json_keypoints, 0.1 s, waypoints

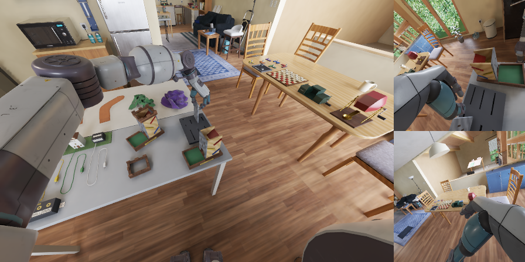R 338 -593 608, 73 31 -61, 36 -93 -5, 119, tips 21 -14 152, 30 130 154, 6 130 155. L 775 -64 242, 14 12 -98, 39 90 17, 18, tips 21 -39 153, 30 -77 155, 6 -76 154. Base. Head -4 48. Camera 127 -6 731, 66 -5 -75, -8 -100 0
{"right": {"points": [250.8, -631.1, 681.2, 312.7, -528.7, 611.0, 363.0, -658.1, 604.3], "thumb": [21.3, -13.6, 151.9], "index": [29.9, 129.6, 153.6], "middle": [5.7, 130.3, 154.5]}, "left": {"points": [757.6, -77.7, 359.5, 782.3, -46.6, 244.7, 767.5, -80.5, 238.5], "thumb": [21.3, -38.8, 153.2], "index": [30.3, -77.1, 154.8], "middle": [5.7, -76.4, 154.2]}, "base": [0.0, 0.0, 0.000], "head": [-0.076, 0.843]}

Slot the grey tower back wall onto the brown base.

{"right": {"points": [250.8, -630.4, 681.9, 313.0, -528.3, 611.7, 362.6, -657.9, 604.7]}, "left": {"points": [817.0, -65.7, 353.9, 837.5, -42.4, 236.4, 838.5, -79.9, 235.2], "thumb": [21.3, -38.9, 153.2], "middle": [5.7, -76.5, 154.1]}, "base": [0.1, 0.0, 0.000], "head": [-0.088, 0.844]}
